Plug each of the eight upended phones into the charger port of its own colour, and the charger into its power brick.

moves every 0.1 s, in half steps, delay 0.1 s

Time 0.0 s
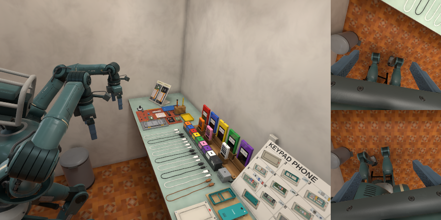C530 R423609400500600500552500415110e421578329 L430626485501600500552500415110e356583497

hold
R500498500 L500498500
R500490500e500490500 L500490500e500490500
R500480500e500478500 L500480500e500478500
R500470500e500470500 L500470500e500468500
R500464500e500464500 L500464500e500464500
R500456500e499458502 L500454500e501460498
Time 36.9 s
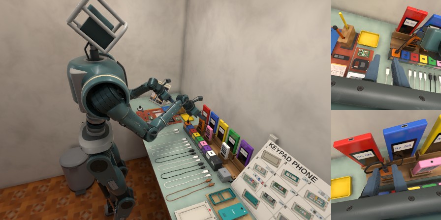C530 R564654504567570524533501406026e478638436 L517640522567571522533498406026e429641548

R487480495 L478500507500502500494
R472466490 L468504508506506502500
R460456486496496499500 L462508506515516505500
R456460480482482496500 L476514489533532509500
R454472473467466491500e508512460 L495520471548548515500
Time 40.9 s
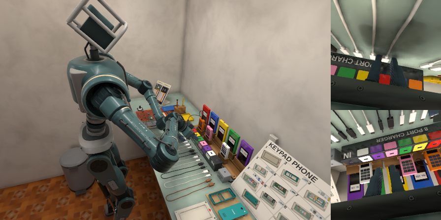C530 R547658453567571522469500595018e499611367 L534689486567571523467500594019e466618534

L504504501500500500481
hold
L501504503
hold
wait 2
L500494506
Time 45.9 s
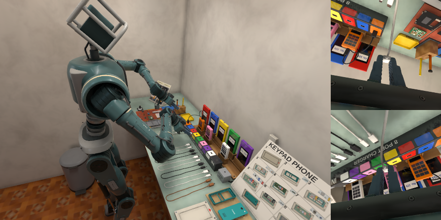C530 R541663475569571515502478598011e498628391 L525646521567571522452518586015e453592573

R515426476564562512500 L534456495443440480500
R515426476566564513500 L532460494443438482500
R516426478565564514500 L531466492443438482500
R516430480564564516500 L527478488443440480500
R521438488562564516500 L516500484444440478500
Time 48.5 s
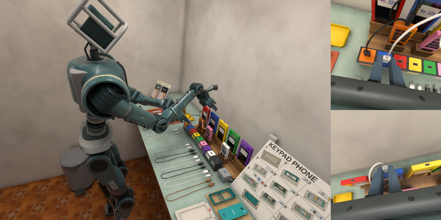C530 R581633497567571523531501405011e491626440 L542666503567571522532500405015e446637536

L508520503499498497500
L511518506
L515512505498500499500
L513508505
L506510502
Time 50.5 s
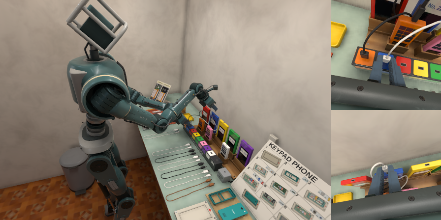C530 R581633497567571523531501405011e491626440 L546673504568570522533498406018e446638535

hold
L500498500
L498496499
L492490497
L483480494
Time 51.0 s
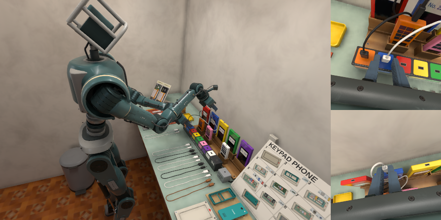C530 R581633497567571523531501405011e491626440 L545672504568570522533498406026e446638535

L472466490
L465458490
L471462492
L479474493
L489488496
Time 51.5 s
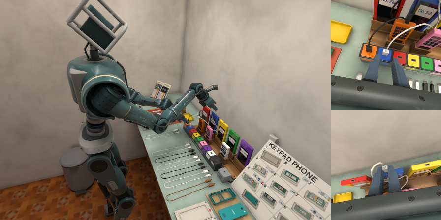C530 R581633497567571523532501405011e491626440 L538663502568570522533498405026e444639537

L498496499
hold
hold
R501510498
R501520498502498501500
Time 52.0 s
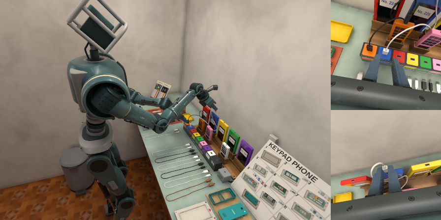C530 R581634497567571523531501405011e491626439 L537662501568570522533498406026e443639537

R501520498
R500516500
R500514500
R500512500
R499516497499500502500
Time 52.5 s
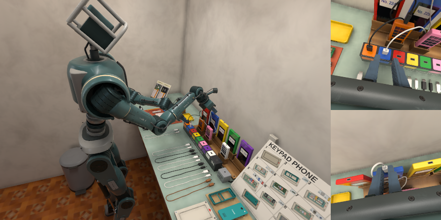C530 R581638497567570524532502405011e490628438 L537662501568570522533498406026e444639537

R497524497498502506500
R497530497495502507500
R497536497495500509500
R498536495497500509500
R496540494496500511500
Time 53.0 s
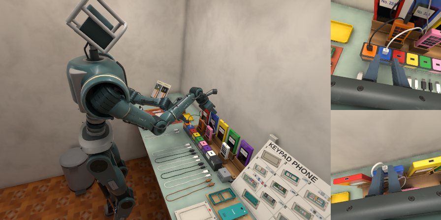C530 R581639496567571524532502405011e490628438 L537662501568570522533498406026e444639537

R499524497498500506500
R502506501500500500500
R504502501
hold
hold
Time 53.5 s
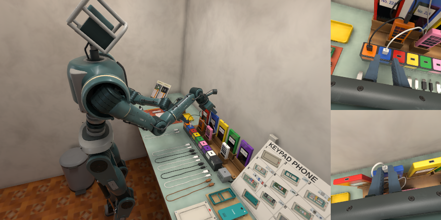C530 R581639497567570524532502405011e490629438 L537662501568570522533498406026e443639537

R500502500500500500500
R500502500500500500515
hold
hold
hold
R500496500 L498500499
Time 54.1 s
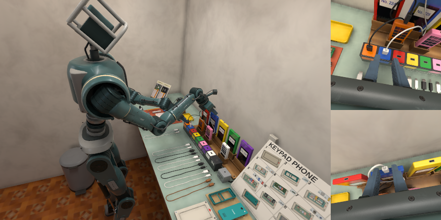C530 R581640496567570524532502405026e490629438 L537662501568570522533498406026e444639537

R494490498 L493492502
R487482495 L487482506
R473468493 L475466510
R460456486496496499500 L466456513502502501496e491494526
R448460479485484495500 L466456518509510503500e494488534
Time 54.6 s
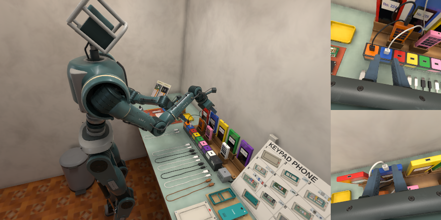C530 R578636495567570524532502405026e489630438 L534658503568570522533498406026e442639539

R442472473474472491500 L471464522519520507500e497482539
R434486466458456487500 L481480529535534510500e501472551
R425494459447444483490 L490494535550548515500
R422500456442438479500e507524415 L494502536557556520500
R422502457442436479500 L494504536558560521500
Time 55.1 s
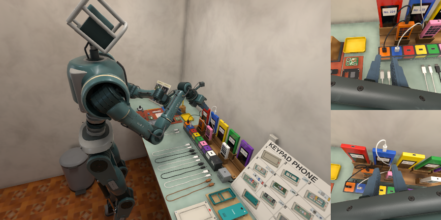C530 R558629486567570524562465430016e487638422 L527650510568570523501530405022e442630555

R424506463439436481500 L493504538558560521500
R426512474439438481500 L493504538557560520500
R436528496439438481500 L494504536557560520500
R445542519439436481500 L496504537558560521500
R451554536441436481500 L495504538558560521500
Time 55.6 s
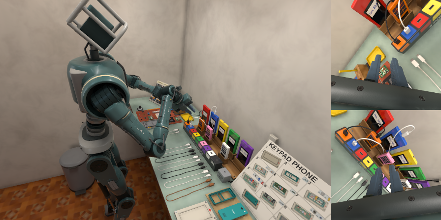C530 R539633480567570524571430503016e490637405 L525651520568570522446568450022e442617569

R454560545441438481500 L493504538558560521500e497444537
R455560550441438481500 L494504536558560521500
R455560550443438480500 L494504536557560520500
R455560550443436480500 L493504538557560520500
R455560550441436481500 L493504538558560521500
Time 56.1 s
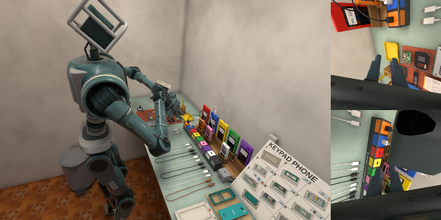C530 R526650493567570524533443575016e496632408 L524653531567570523426562527022e440603578

R457560549441438481500 L494504536558560521500
R461560545443440480500 L494504536557560520500
R470562538451444483500 L494504534555560519500
R484564526458454487500 L495502532551554518500
R499566515471470492500 L496502524540540514500
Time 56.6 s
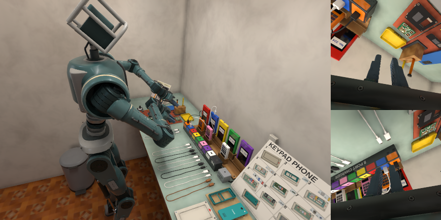C530 R516666505567570524476489597016e499628419 L522654541567570523452517586022e437592583

R507564509487484495500 L497502516525526509500
R509548503496494499500 L497502508511512504500
R506530502 L499500502504504501500
R502514501
hold
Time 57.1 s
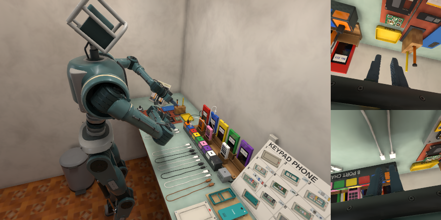C530 R518679507567571524466500594016e497629420 L521654544567570523467500594022e437590583

R500500500500500500500
hold
R501502498500500500503
R500514494
R496526488500502500500
R495532485
